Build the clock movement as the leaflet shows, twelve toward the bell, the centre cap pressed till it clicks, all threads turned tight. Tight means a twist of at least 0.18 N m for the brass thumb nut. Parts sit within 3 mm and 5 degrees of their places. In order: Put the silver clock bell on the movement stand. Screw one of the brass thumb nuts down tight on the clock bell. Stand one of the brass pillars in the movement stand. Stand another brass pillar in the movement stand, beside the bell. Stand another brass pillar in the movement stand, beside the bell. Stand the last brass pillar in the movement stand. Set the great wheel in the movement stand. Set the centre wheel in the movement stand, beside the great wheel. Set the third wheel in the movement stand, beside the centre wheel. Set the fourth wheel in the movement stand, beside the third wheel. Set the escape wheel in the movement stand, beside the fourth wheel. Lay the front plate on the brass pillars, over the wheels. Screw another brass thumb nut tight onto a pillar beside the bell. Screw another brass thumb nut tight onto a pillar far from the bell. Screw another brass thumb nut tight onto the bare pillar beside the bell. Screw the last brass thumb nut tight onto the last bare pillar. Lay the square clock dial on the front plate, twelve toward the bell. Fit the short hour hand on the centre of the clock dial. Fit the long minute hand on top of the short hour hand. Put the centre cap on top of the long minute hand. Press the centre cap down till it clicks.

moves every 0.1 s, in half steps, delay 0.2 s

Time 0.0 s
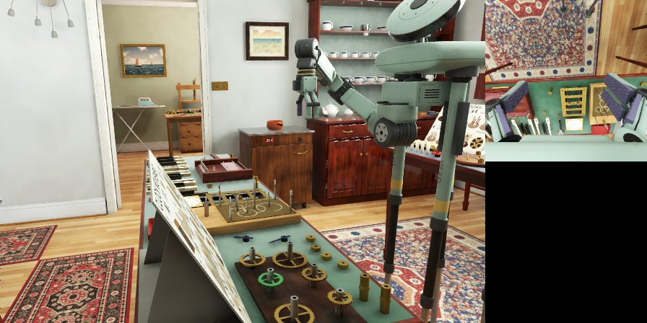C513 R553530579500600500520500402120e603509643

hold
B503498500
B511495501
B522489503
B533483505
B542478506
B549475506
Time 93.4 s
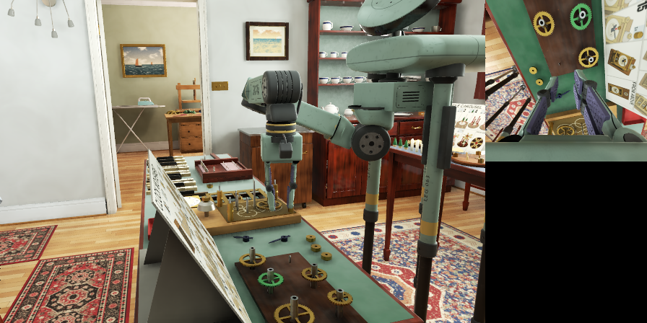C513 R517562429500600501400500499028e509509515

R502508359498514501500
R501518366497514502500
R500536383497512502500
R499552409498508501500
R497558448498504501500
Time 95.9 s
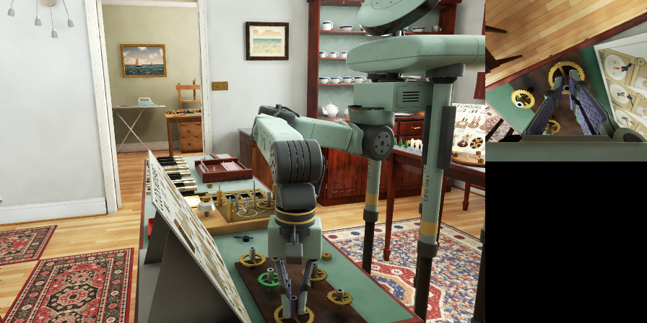C513 R517590383500600500401500515011e516525474

R500496500
R500478500
R500454500
R501422502
R501396509
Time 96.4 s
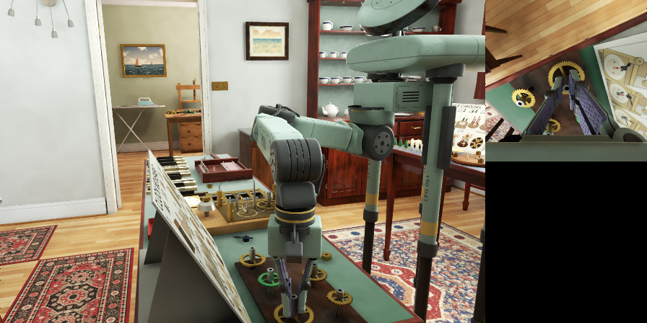C513 R517587383501600500401501515010e516524474

R498382532
R492388561
R487410594500500500500
R486442620
R484472636
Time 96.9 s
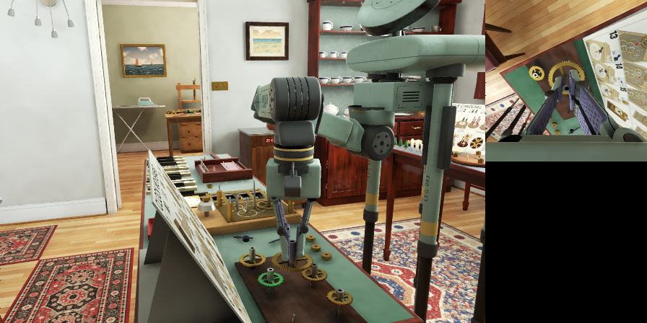C513 R516561392500600499401500515010e515509485

R485492642e465512633
R486500644e470528632
R483502643e484522633
R484500640e501510634
R485502642e512512633
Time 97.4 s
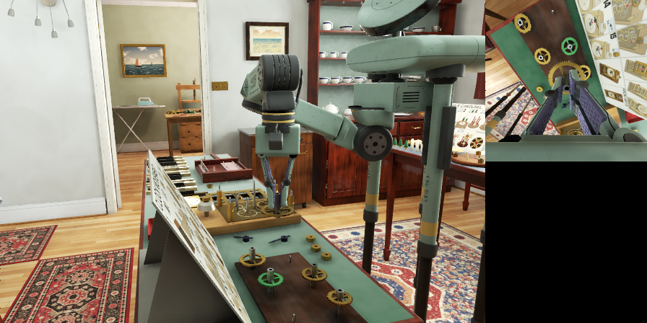C513 R513555427500600499401500515010e508510521

R483502643e523514635
R483502643e540506637
R486502644
R485500642
R484500640
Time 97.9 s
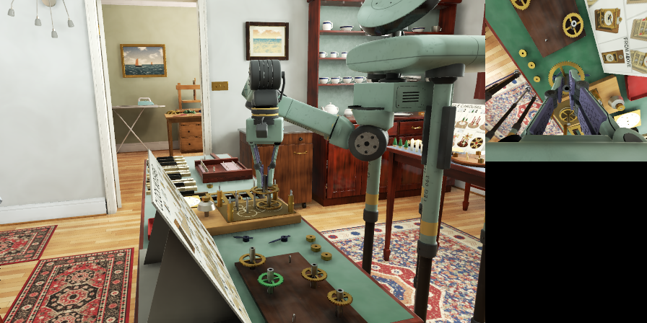C513 R508556464500600499401500515010e516513556

R484502640e576522615
R485502635e595494604
R487504622e594488586
R492510591
R495514557
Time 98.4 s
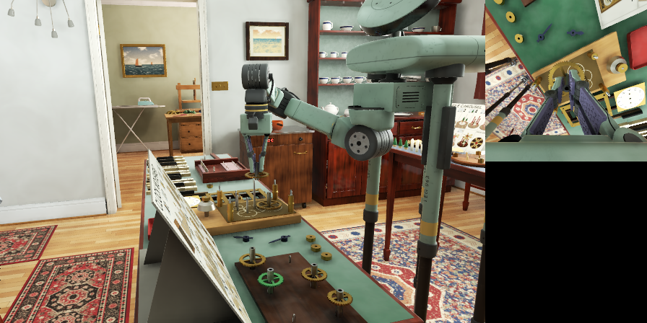C513 R504556500500600499401500515010e537515584

R497510525
R498504508
hold
hold
R500506500
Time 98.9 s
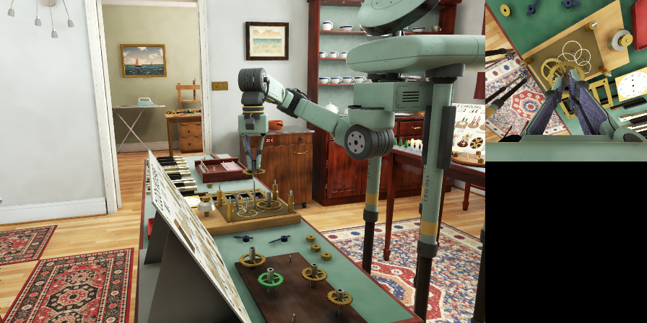C513 R503558510500600500401500515010e542518589

R500512500
R500516500
R500514500
R500508500
hold
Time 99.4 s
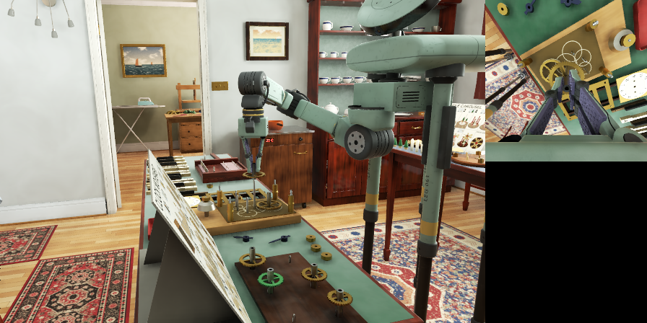C513 R503561510500600500401500515010e542519589

R500500500
hold
R500502500
R500518500
R500534500
R500546500
R500550500
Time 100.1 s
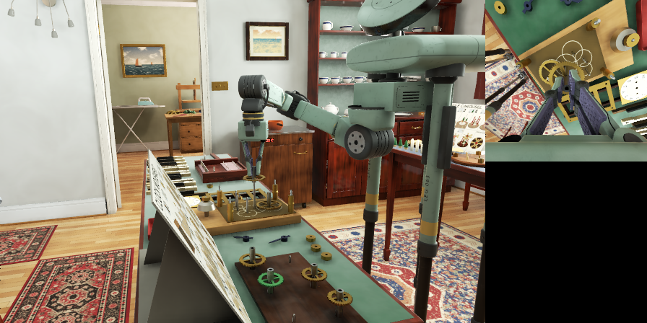C513 R503565510500600500401500515010e541521590

R500552500
R500552500
R500550500
R500548500
R500536500
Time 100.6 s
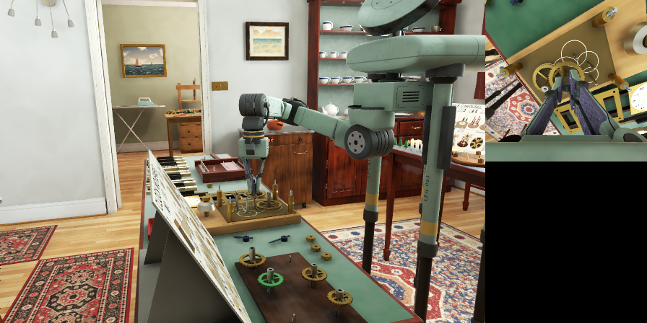C513 R503578510500600500401500515010e541528591

R500524500500500500512
R500512500
hold
hold
R500496500
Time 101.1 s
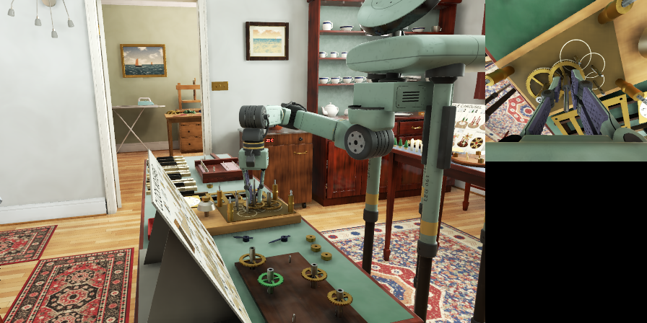C513 R503584510500600500401500515022e541530592

R500478500
R500452500
R500416500
R499394491
R497416444500504500500
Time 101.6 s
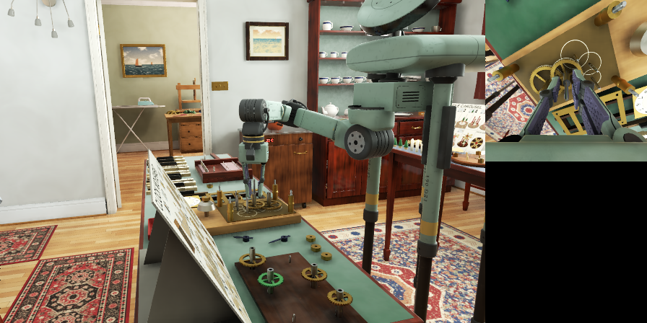C513 R503574510500600500401500515022e541526591

R494458394500506500506
R494488366500508500500
R495496363500508500500
R497500362500510500500
R495502360498510501500
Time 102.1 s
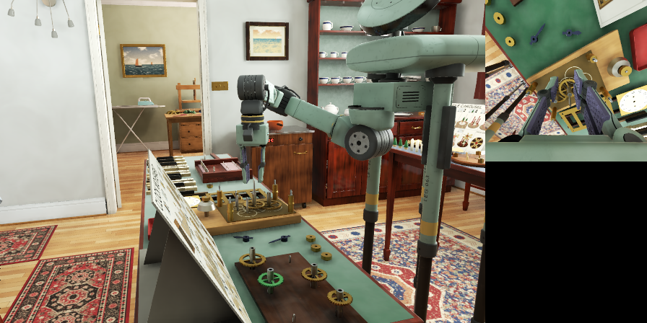C513 R502562485500600500402500520028e526513571

R494502359498508501500
R493502360498508501500e441514370
R494508361498510501500e447530369
R494522370498510501500
R495536391
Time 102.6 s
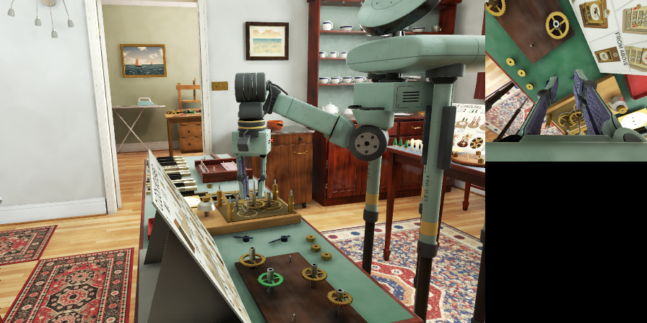C513 R501563449501600501404500528028e510512538

R496552416498504501500
R496558451498504501500
R498552480
R497532495
R500512500
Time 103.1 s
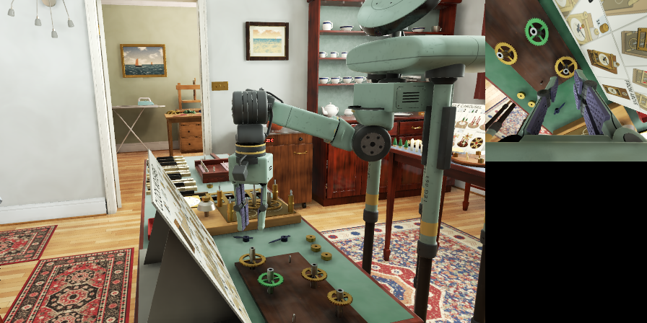C513 R500575430500600500405500532028e506517520

R500502500
hold
R498502501
R500516500
R502534499
R502546499
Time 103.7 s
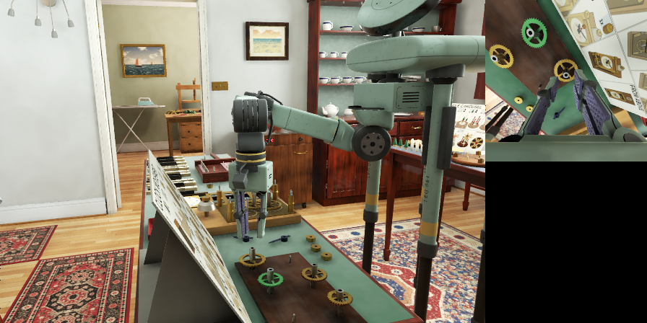C513 R500577430500600500405500532028e505518521

R500550500
R500544500
R500532500500500500472
R500516500
hold
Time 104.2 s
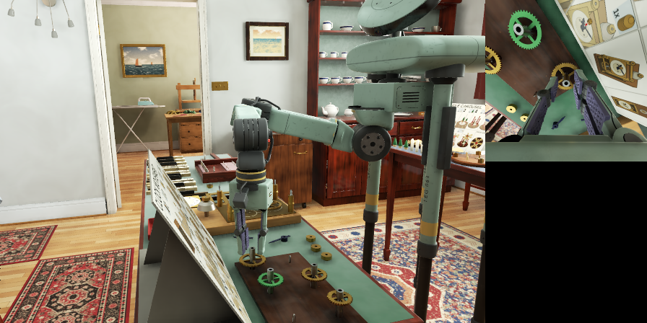C513 R500588430500600500405500532028e504523521

hold
hold
R500500500
hold
hold
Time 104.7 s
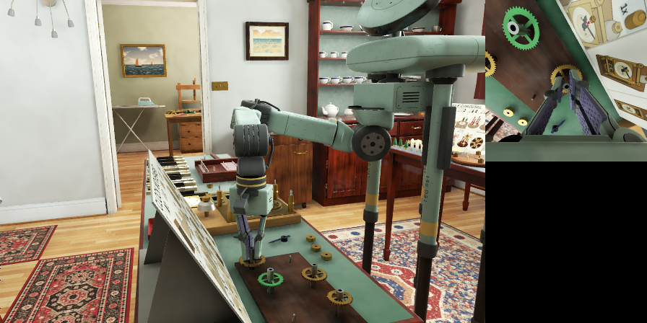C513 R500589430500600500405500532011e504524521

R500496500
R500480500
R500458500
R499428503
R500406507
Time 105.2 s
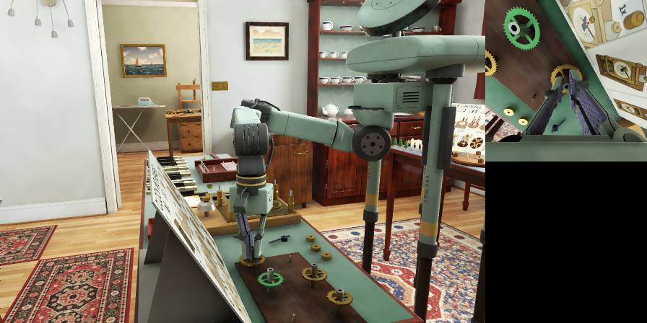C513 R500586430500600500405500532010e504522521

R499390529500504500500
R498390555500506500500
R496414586500510500500
R497442611502512499500
R494470630502514499500
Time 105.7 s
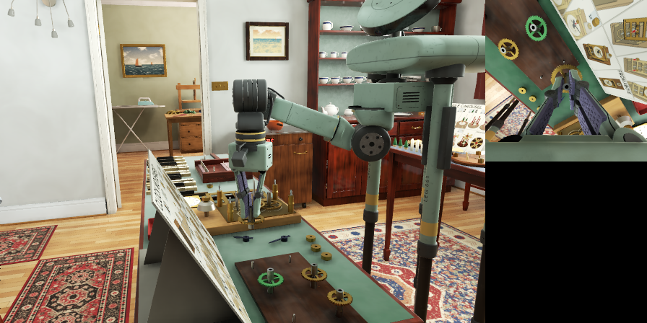C513 R500561438499600499406500534010e509510531

R494488634502514499500e535508621
R494500637502514499500
R495504639502514499500
R496510638502514499500
R496518629501514497500
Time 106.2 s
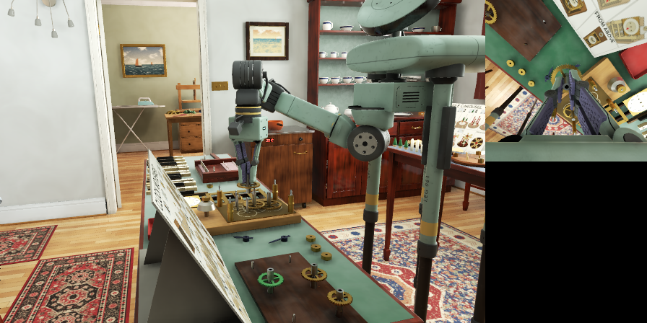C513 R499555472499600500411499546010e520510562

R495534608501512497500
R496548582502510499500
R498554550
R501548521
R501528506
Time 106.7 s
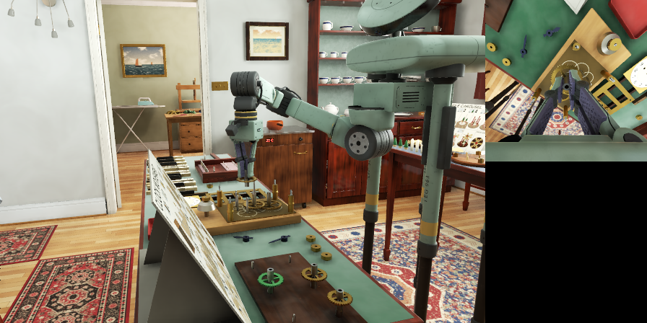C513 R498563500500600500416500555010e533519582

R501510502
hold
hold
R499506498
R499512498
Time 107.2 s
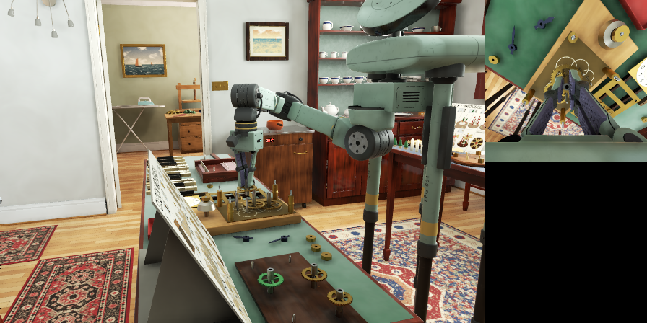C513 R498568501500600500416500555010e533520583

R500514500
R500514500
hold
hold
R500500500
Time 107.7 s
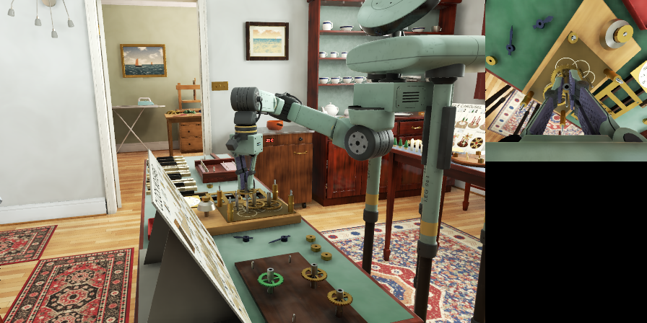C513 R498571501500600500417500555010e533522583

hold
R500502500
R500516500
R500532500
R500544500
R500544500
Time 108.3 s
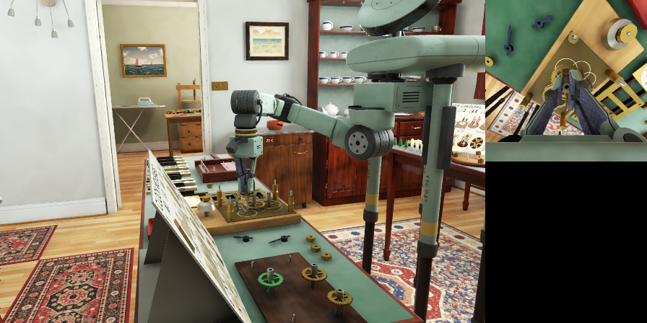C513 R498575501500600500416500555010e533523583

R500536500
R500524500500500500512
R500512500
R500504500
hold
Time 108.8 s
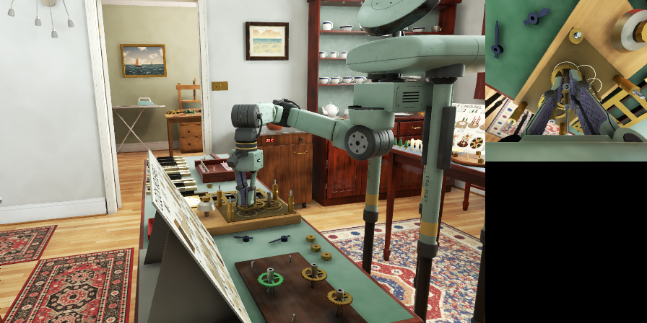C513 R498583501500600500417500555016e532527584

R500496500
R500478500
R501454497
R505424485
R513408467
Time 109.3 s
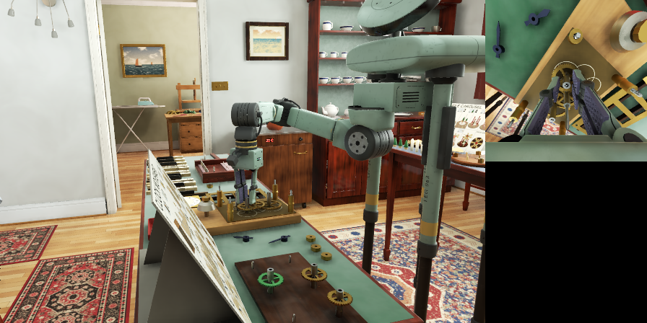C513 R498579501500600500417500555022e533525584

R525426429
R538454396500500500506
R545482377
R548494373
R548500371e445474389
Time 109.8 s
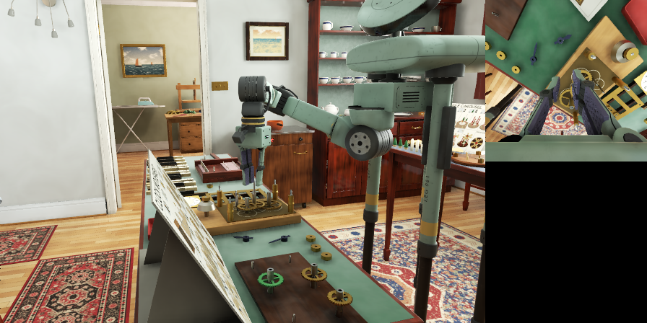C513 R505563481499600500417499555026e524512569

R547500372e442500383
R546500374e445516377
R548502373e458508371
R548502373e477492372
R546502374e489488373
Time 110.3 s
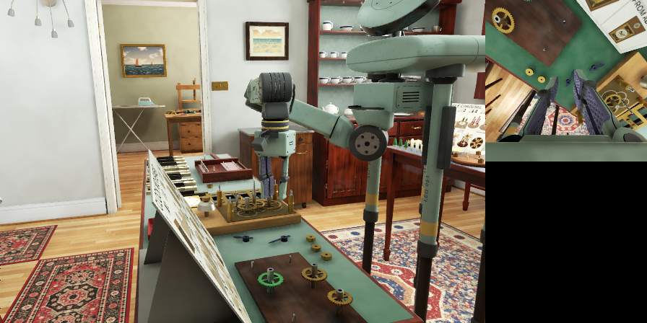C513 R517563448500600501417499555028e510510537

R544508375e487518370
R541520382e490536375
R537538403e498534399
R529550424
R515554458
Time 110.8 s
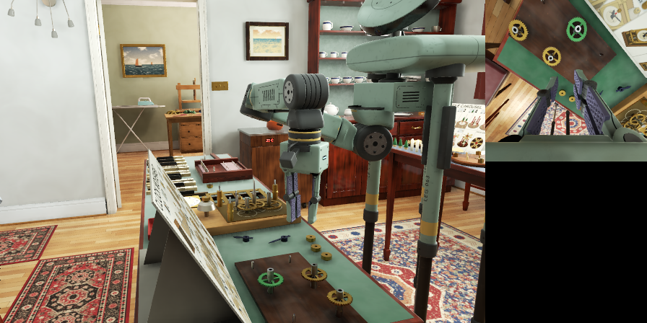C513 R529567417500600501416499555028e508514504

R505550481
R500532496
hold
hold
hold
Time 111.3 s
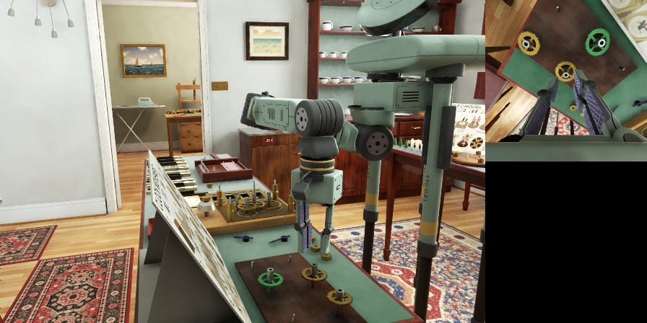C513 R531576411500600500417499555028e508518498

R500514500
R502530499
R502542499
R500544500
R500538500
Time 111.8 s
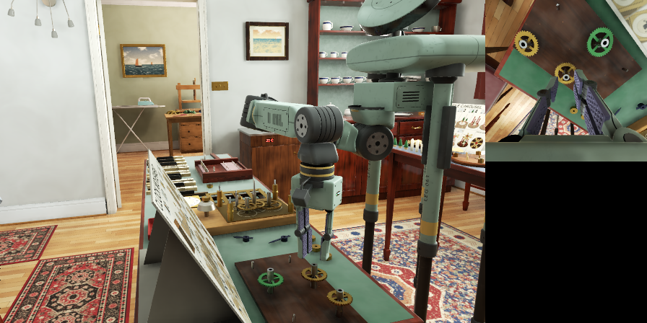C513 R531581411500600500417500555028e507521498

R500528500500500500472
R500514500
hold
hold
hold
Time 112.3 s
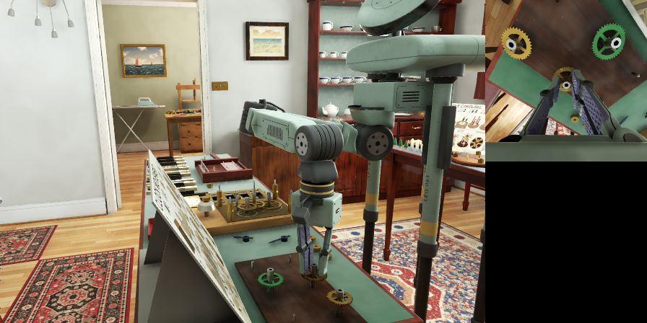C513 R531587411500600500417500555013e506523498

hold
R500496500
R500480500
R498456501
R498422504
